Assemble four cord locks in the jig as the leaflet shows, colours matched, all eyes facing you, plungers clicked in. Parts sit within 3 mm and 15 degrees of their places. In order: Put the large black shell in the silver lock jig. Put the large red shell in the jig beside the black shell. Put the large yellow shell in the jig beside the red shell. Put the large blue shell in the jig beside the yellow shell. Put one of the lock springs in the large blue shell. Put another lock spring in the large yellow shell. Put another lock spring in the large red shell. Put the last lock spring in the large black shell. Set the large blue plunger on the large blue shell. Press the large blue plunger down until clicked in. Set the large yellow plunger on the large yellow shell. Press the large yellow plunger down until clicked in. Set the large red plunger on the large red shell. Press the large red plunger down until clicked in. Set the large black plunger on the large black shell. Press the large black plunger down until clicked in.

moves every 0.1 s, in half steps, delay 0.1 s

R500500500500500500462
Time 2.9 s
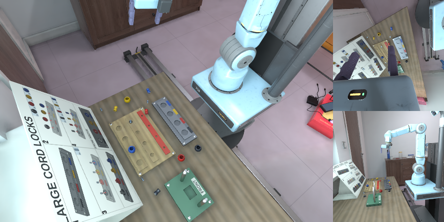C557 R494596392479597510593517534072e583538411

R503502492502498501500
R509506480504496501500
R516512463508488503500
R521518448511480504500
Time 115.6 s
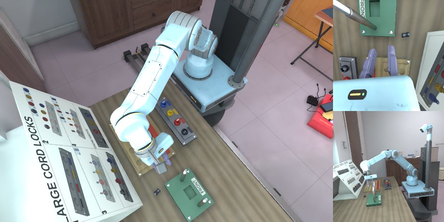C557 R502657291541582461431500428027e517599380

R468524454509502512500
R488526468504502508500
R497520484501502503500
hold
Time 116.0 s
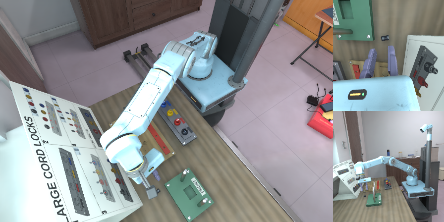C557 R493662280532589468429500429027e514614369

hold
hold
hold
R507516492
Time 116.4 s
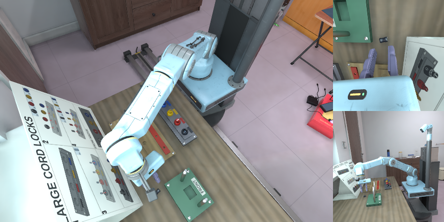C557 R493663279532589468429500430027e514616369

R514530486
R514532486
R510522491499500502500
R509516493
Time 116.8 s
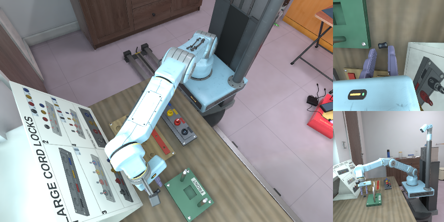C557 R495668277532589468429500430027e515618367

R506514494
R504508499
R504504501500500500484
R504500501
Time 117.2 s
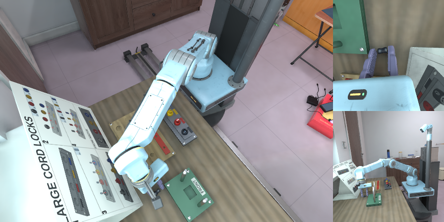C557 R496671276531589467429499430027e516619366

hold
hold
hold
hold
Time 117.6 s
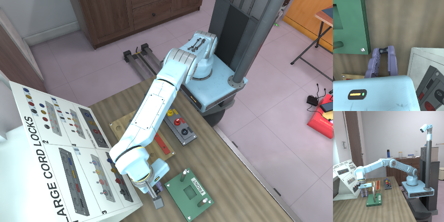C557 R497671276531589467429499430018e516618366

R500498500
R499488502500500500490
R501476509
R504462523500498500500
R510452538502496501500
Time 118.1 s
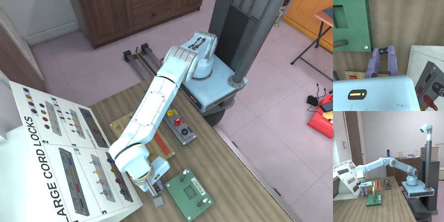C557 R497667277531589467429499429018e517616367

R516448549502494501500
R523454553503490503500
R526460556504484506500
R533466557506476506500
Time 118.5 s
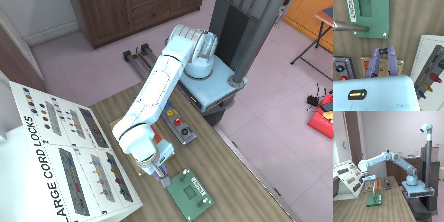C557 R500658286531590470432499426018e520603375

R535474555507470509500
R540480553509462512500
R543486552510456514500
R542494549509452516500
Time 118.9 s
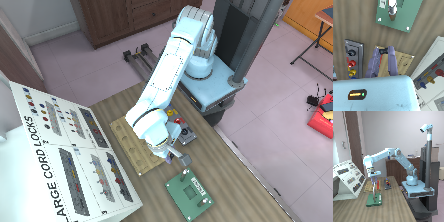C557 R508652298531593481450498413018e525593382

R543500545508448520500
R543506541505444521500
R542510537503442522500
R540514531501444522500
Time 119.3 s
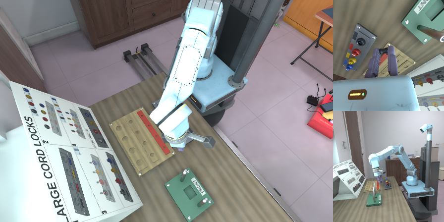C557 R518652309520598497492499400018e532587387

R542520526498444523500
R541524521496448522500
R541528517495452519500
R538532512495458515500
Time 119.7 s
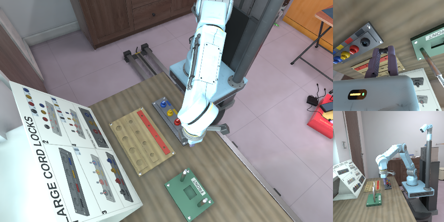C557 R528656314504600501531500405018e539582391

R536536507496466511500
R533536502497476509500
R527534497496484505500
R520528497497492503500
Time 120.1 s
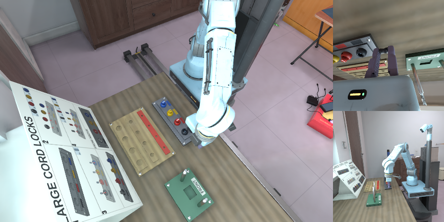C557 R535664315495600498553501415018e543581392

R511516498
R504506499500500500500
hold
hold
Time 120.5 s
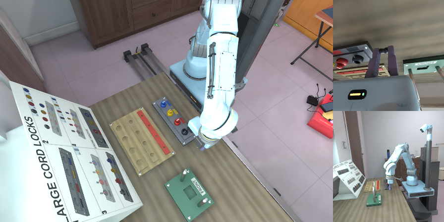C557 R537667314495600497555500416018e544581391

R500506500
R500514500
R500518500
R500516500
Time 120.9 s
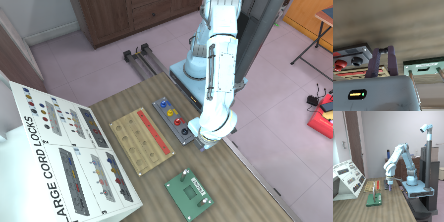C557 R537669314495600497554500416018e544582390

R500510500
R499504502500500500510
R499500502500500500507
hold
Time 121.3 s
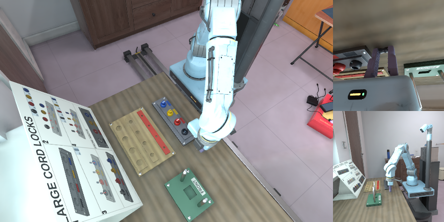C557 R537671314495600497555500416024e544582389

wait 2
R503500499
R503496497
R503488497500502500500
R501480498500504500500
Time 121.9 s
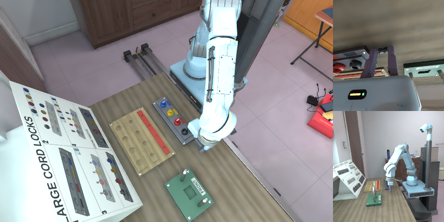C557 R537670314495600497554500416025e544582389

R499482497499516504500
R498488495495528509494
R498490493493542514500
R498490495494554517500
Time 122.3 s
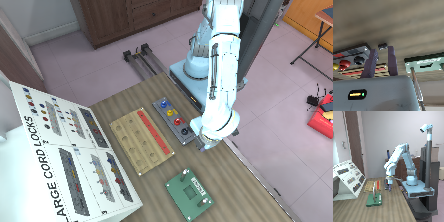C557 R537667313492600496544500410024e546582390

R498490495495562519500
R496490494496564522500
R495490496500564523500
R497492497503564522500
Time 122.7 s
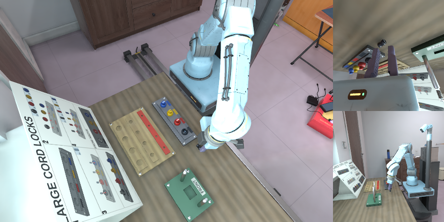C557 R537665312479598498508500400019e555583388

R499492497505562521500
R499494497507564522500
R498494499510564521500
R500494500510562519500
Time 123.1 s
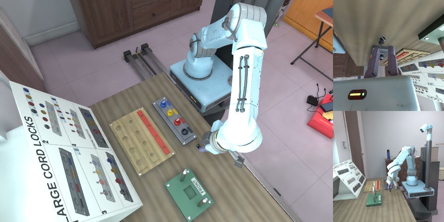C557 R536662312465592517456500410019e563590381

R502496501512556515500
R502498501512548513500
R500500500509536510500
R500502500507524505500
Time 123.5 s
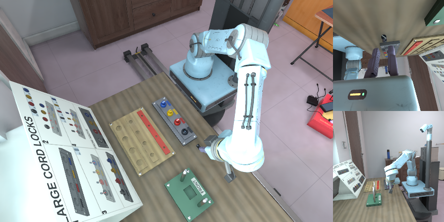C557 R536661312466586539423499436019e565600371

R499502502
hold
R502500501500500500500
hold
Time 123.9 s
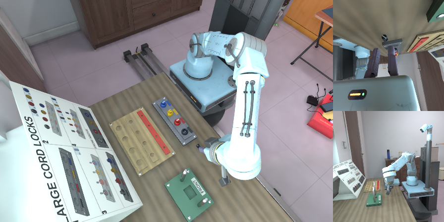C557 R536662312469584545417499445019e565604368

R500502500
R496514505500502500500
R493528508
R494532506
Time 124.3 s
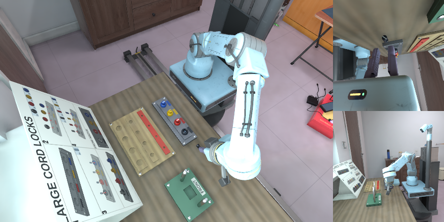C557 R536663312469584546416499446019e565604368

R498526506
R498520506
R499514504
R499510502
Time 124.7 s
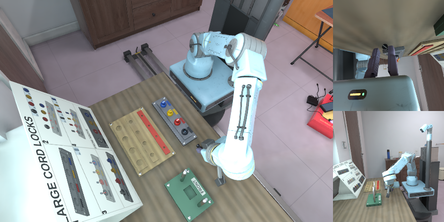C557 R535669314469584546416499446019e565604368

R501504503500502500487
R502502501
hold
hold
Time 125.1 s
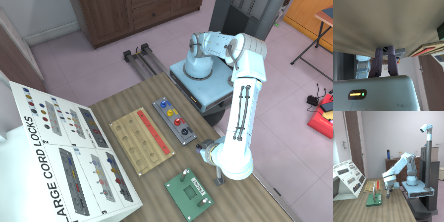C557 R535670314470584546415499447012e565604368

R500498500
R500486500498498499500
R497474501496498499500
R495470502489494494500
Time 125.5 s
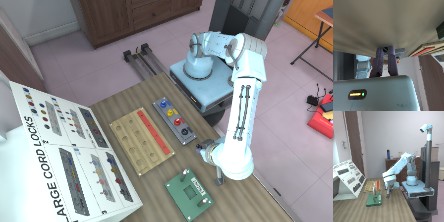C557 R536669314470584545416499446011e565604368

R492470505483488488500
R488470509474482478500
R483474511464476470500
R483476513460474464500
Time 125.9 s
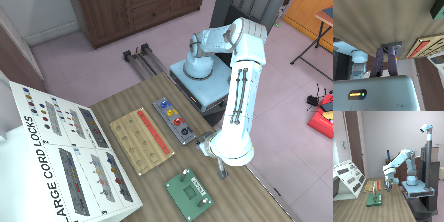C557 R534663315474591532421499439011e562594376

R484478513461472460500
R484482513463470457500
R484484515464470453500
R486486516467472452500
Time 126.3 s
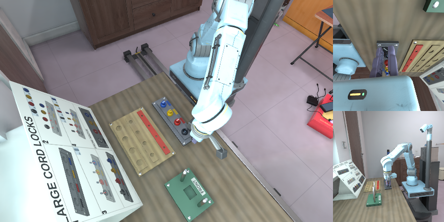C557 R530658318498600500435499424011e551580393

R485486518469470450500
R485488518472470449500
R483490517475470446500
R484492520478470443500
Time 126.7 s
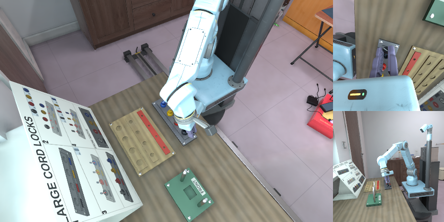C557 R527655322535592481453499412011e537575402

R484496520482472444500
R484502520486474450500
R488508517489478455500
R491516512494486470500
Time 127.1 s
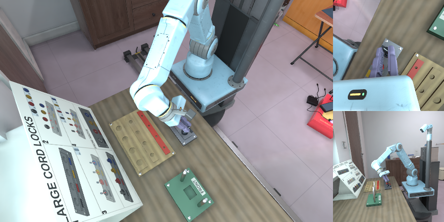C557 R524655326567571479469500405011e520580401

R493520508498492482500
R499512504
R497504501499498497500
R500500500
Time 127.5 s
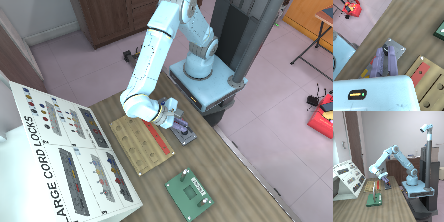C557 R522658328581556483479501402011e513585399

hold
hold
R503506499502500501500
R503510499
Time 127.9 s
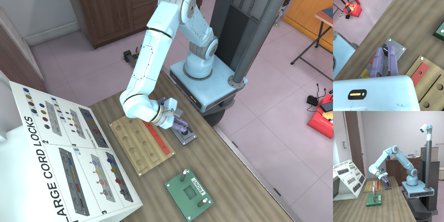C557 R522658328581556483479500402011e512586399

R500512500
R500510500
R500510500
R500512500
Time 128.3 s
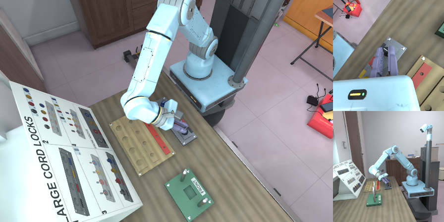C557 R523661328581556484480501402011e512586398

R500512500
R500510500
R500510500
R500514500
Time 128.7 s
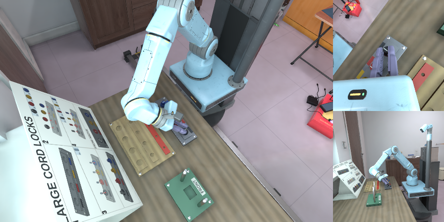C557 R523662328581556483479501402011e511587397

R500518500
R500520500
R501502498500500500500
R500502500501500503500
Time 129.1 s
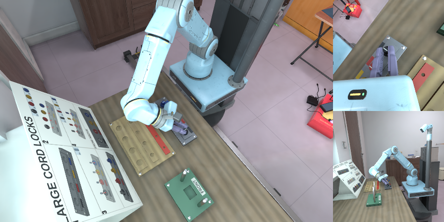C557 R523663328582554483479501402011e511588397

hold
hold
hold
hold
R499502502501500503500
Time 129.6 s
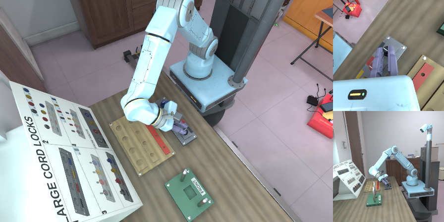C557 R523662328582555483479501402011e511587397

R499502502501500503510
R499502502499500502507
hold
hold
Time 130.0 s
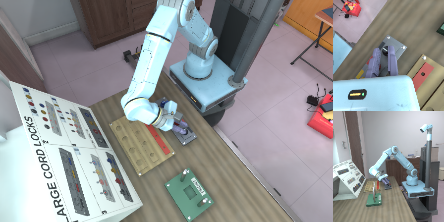C557 R522662328581556483479500402018e511587397

hold
R501500498
R499500496
R499494496
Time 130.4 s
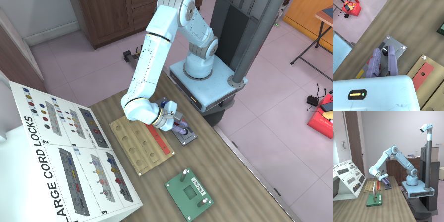C557 R522662328581556483479500402018e511587397

R500486500
R502482501
R501486503
R506494513501498503500
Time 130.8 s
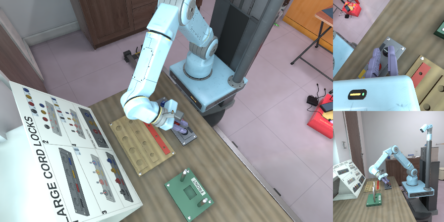C557 R523660328581556483479500402018e512586398

R508500524500498506500
R508504518500500506500
R504508508
R500510500
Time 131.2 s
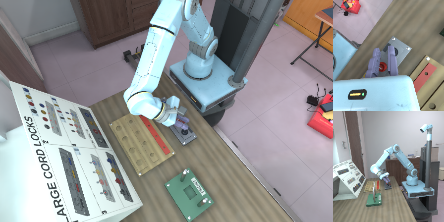C557 R524660331579559484480500402018e514584400

R498512499
R498518499
R498520499
R498520499
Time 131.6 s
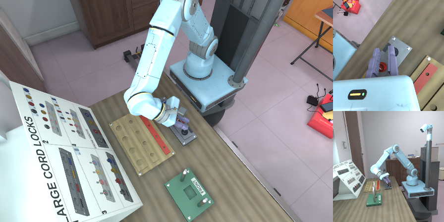C557 R524660331579558483480500402018e514584400

R499518497
R499510497
R501498498
R502486501
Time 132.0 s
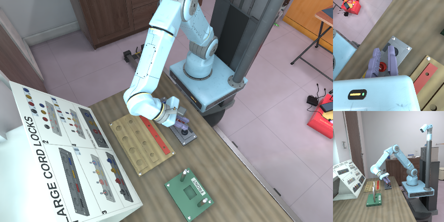C557 R524660331580558483480500402018e514584400

R505474504499502502500
R517468512499510502500
R530472522502518501540
R550482537500526500540
